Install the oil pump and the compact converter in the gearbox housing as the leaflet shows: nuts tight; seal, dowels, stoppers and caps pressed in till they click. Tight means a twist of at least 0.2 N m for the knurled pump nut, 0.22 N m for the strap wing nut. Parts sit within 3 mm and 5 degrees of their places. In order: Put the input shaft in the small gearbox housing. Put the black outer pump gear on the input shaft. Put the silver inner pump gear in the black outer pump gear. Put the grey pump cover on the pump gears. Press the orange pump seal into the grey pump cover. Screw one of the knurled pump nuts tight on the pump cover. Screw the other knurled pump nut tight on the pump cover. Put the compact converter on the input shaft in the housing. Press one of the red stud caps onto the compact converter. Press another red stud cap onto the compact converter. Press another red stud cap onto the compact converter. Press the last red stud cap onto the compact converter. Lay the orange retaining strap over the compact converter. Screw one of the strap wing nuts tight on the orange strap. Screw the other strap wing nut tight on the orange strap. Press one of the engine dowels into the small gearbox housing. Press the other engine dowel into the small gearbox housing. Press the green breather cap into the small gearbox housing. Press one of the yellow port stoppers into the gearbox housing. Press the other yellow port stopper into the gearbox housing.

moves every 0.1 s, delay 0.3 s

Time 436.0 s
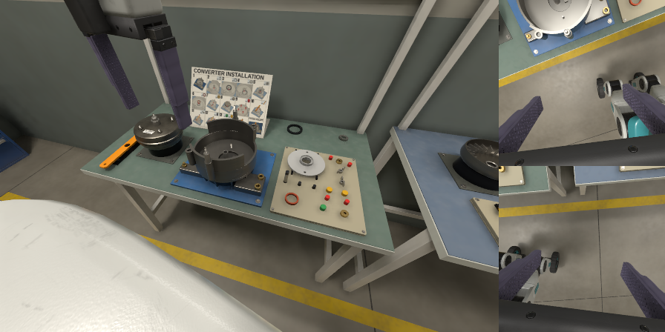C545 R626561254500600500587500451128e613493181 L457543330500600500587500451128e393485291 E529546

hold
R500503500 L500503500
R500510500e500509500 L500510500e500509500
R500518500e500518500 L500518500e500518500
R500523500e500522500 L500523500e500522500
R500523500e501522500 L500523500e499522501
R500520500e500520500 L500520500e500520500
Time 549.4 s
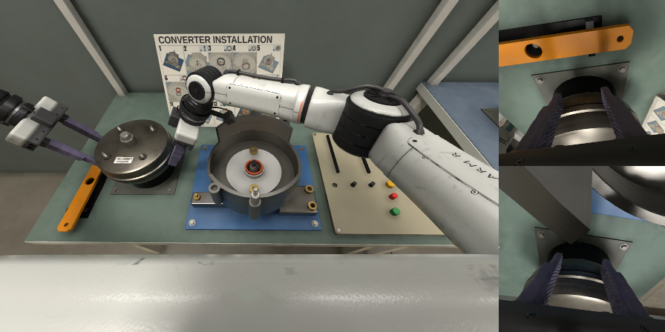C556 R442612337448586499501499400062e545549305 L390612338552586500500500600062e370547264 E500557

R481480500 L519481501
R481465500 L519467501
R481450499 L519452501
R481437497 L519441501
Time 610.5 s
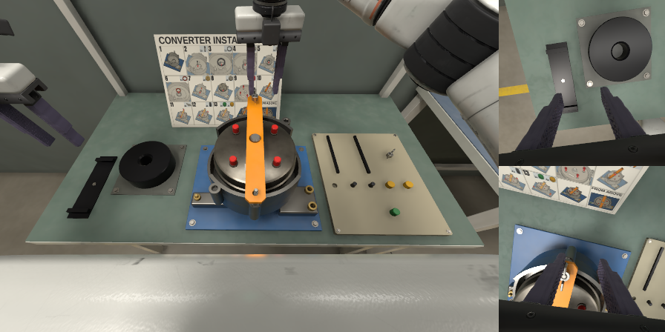C556 R510576363500600499600501510052e558522308 L390583325500600500600500499060e365529256 E500557

R500500474500491499500
R489500479499491500500
R481500490499491500500
R477501503499491500500
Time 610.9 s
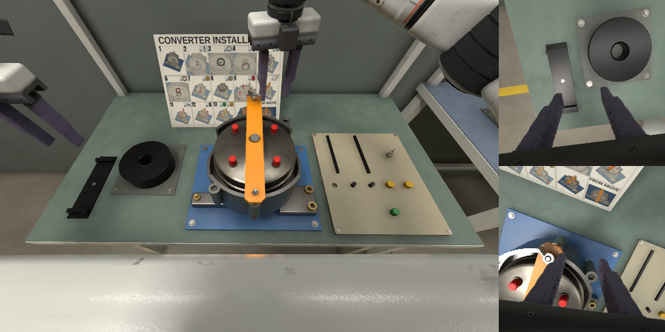C556 R515576356500600500597500523052e570522307 L390583325500600500600500499060e365529255 E500557

R477500514500491500500
R481500513500494500500
R486501504
R493501500
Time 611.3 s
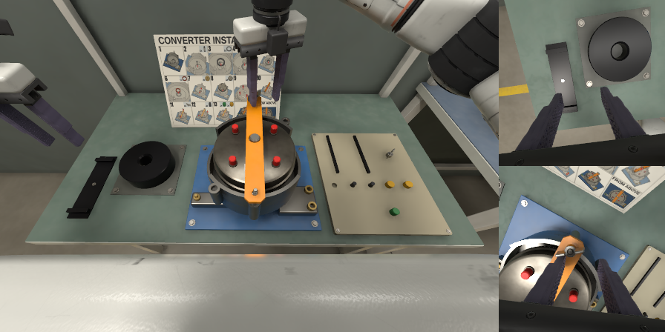C556 R508576354500600499593500536051e567523308 L390583325500600500600500499060e365529256 E500557

hold
R500500500
R500500500500500500460
R500500500500500500460
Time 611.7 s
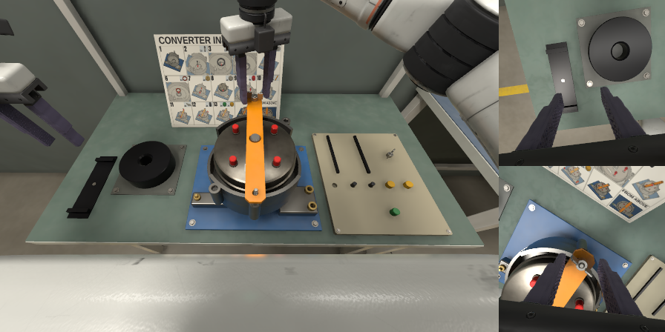C556 R503576356501600499592500539052e558522308 L390583325500600500600500499060e365529256 E500557

R500500500500500500460
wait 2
R500500500500500500490
R500500500500500500491
hold
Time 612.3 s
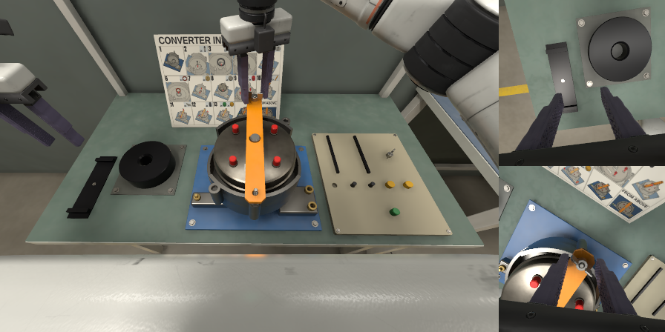C556 R503576356500600499592500539035e559523308 L390583325500600500600500499060e365529256 E500557

hold
hold
hold
hold
R500500500500507501500
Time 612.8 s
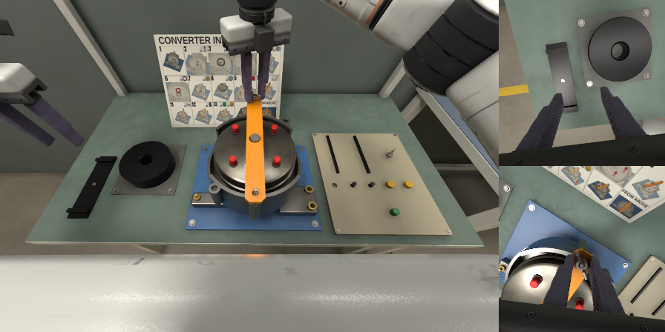C556 R503576356501600499592500539025e559522308 L390583325500600500600500499060e365529256 E500557

R500500500500525500500
R500500500500540500500e500497500
R500500500500544500500
R500500500500545500500
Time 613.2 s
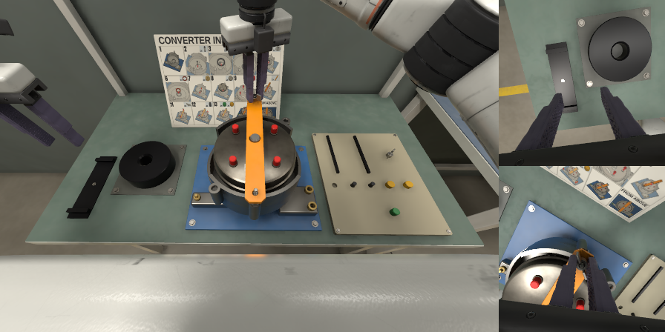C556 R503576356500600499594500535016e559523308 L390583325500600500600500499060e365529256 E500557

R500500500500546500500
R500500500500538500500
R500500500500521500500
hold
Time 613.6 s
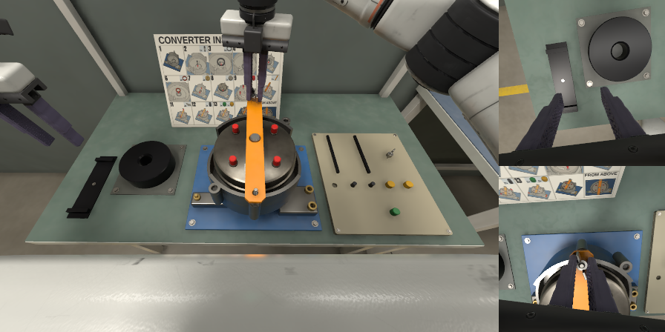C556 R503576356500600499596500472016e559522308 L390583325500600500600500499060e365529256 E500557

hold
R500500501500502500511
hold
hold
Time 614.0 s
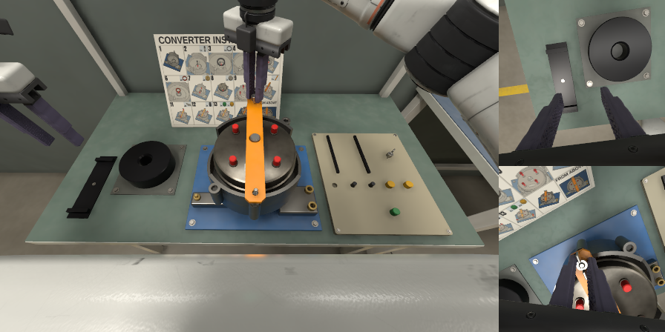C556 R503576356500600499581500441017e559523308 L390583325500600500600500499060e365529256 E500557

hold
R500499500
R500491499
R500480499
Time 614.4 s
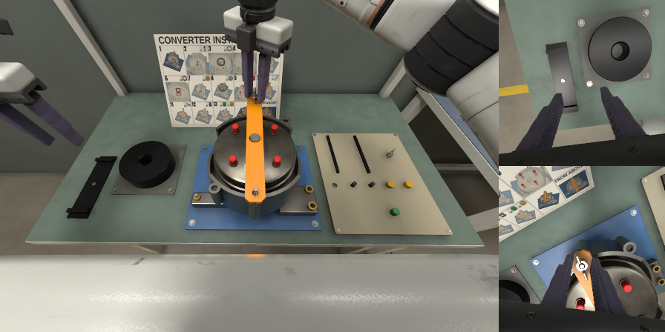C556 R503576356500600499580500440028e559523308 L390583325500600500600500499060e365529256 E500557

R502477500e498486498
R506480500500500500506e502485498
R519490498500501500500
R532500497
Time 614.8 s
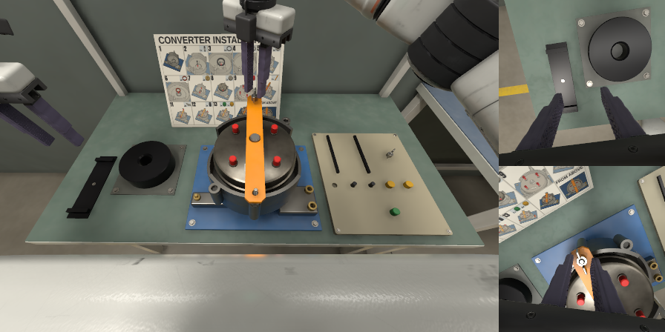C556 R503570356500600500580500440028e558521308 L390583325500600500600500499060e365529256 E500557

R542509497500502500500
R547514497
R548516496499502500500
R549518496499502500500
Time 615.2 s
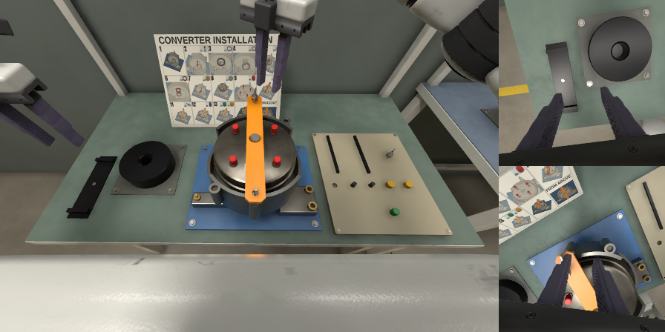C556 R513568355500600500579500439034e566518307 L390583325500600500600500499060e365529256 E500557

R549518497500502499500e540509486
R548518497500502499500e536508485
R548518496499502500500e536510482
R549519496499502500500e533509481
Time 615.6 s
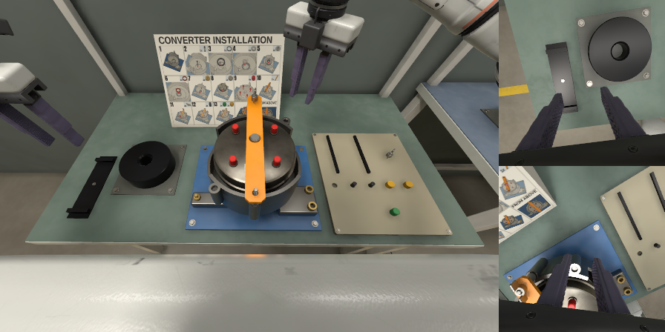C556 R535575354500600500577500437034e586524304 L390583325500600500600500499060e365529255 E500557

R549518496500502500500 Le500501500
R548518496500502500500
R548518497500502500500
R548520496499502499500
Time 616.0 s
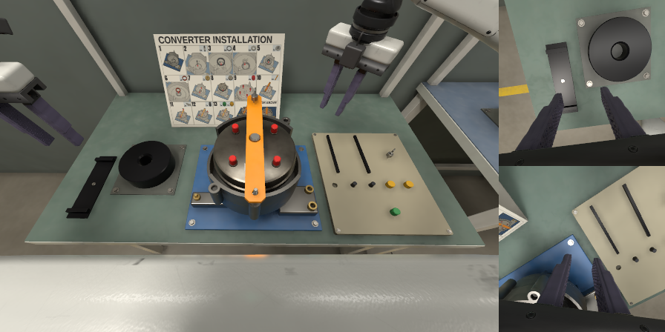C556 R557583352500600500575500434034e602526296 L390582325500600500600500499060e365528256 E500557

R548519497500502499500
R548520497500502500500
R547521496500502500500
R547522496500502499500
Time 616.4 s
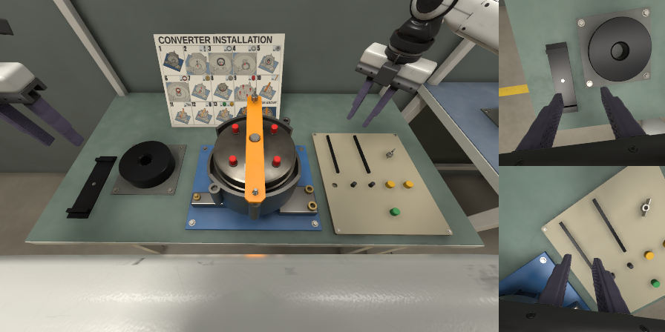C556 R579592350500600500573500432034e614531286 L390583325500600500600500499060e365529255 E500557

R546523497500502499500
R545525497500502500500
R542528497500502500500
R538531497500502499500
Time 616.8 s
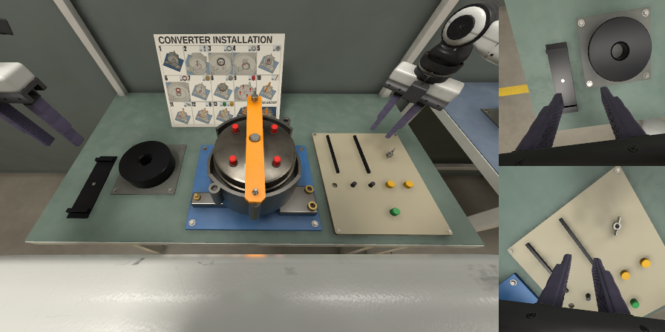C556 R600601348500600500571500430034e621535278 L390582325500600500600500499060e365529256 E500557

R527530498e501506497
R516525499
R506515500
R501506500501501500500
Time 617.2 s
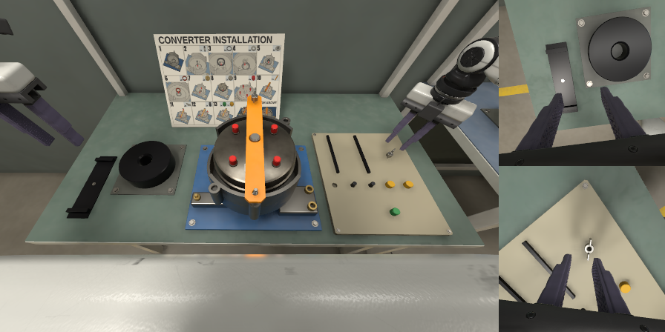C556 R617614347500600499569499428034e624539273 L390583325500600500600500499060e365529256 E500557

hold
hold
R500508500500497500500
R500517500500496500500
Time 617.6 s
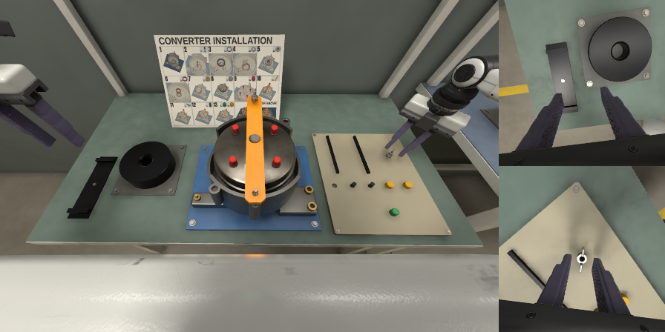C556 R620621347500600500569500427034e624541273 L390583325500600500600500499060e365529255 E500557

R500518500500497500500
R500514500
R500507500
hold
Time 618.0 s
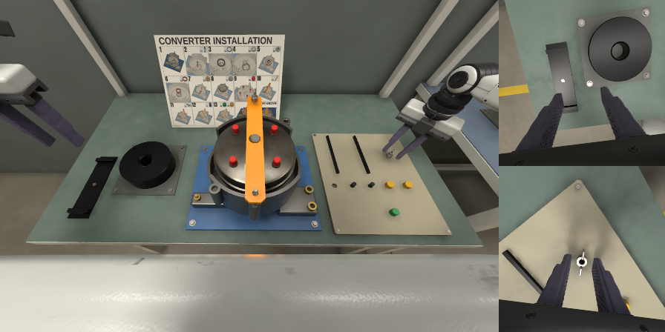C556 R620625347500600500571500430034e623543273 L390583325500600500600500499060e365529255 E500557

hold
R500500500500500500475
hold
hold
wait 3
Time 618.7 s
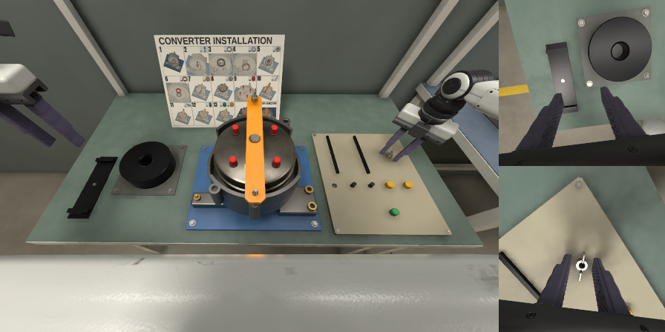C556 R620628347500600500572500430034e623544274 L390583325500600500600500499060e365529255 E500557

R500494500
R499483500
R493472497500498500500
R483466492500493500500
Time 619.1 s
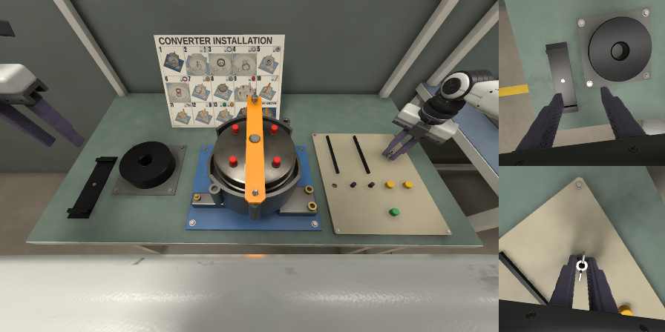C556 R620628347500600500572500430017e623544274 L390583325500600500600500499060e365529255 E500557

R474465487499489500500
R466468483499487500500e507487491
R461473480499485501500e506488492
R458477479499484501500
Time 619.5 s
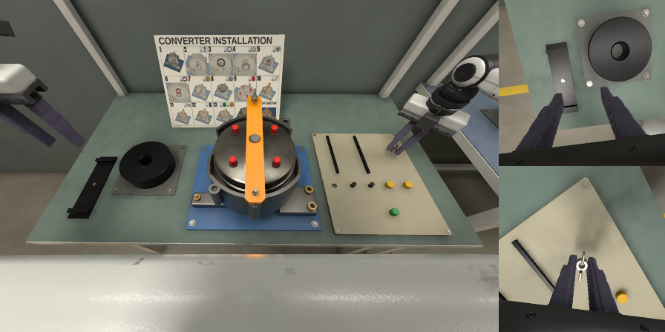C556 R616617345500600500575500434017e625540271 L390583325500600500600500499060e365529255 E500557

R457479478499483501500
R456480478499483501500
R456481478499483501500
R455482479499483500500
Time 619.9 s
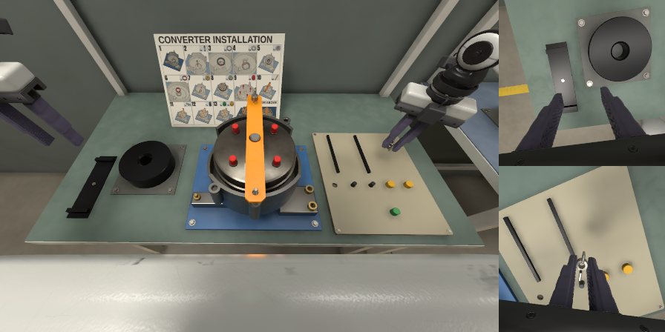C556 R600604337500600500588500452017e628535267 L390582325500600500600500499060e365529256 E500557

R455483479499483500500
R455484478499483501500
R455483478499483501500e491492516
R456483478499482500500
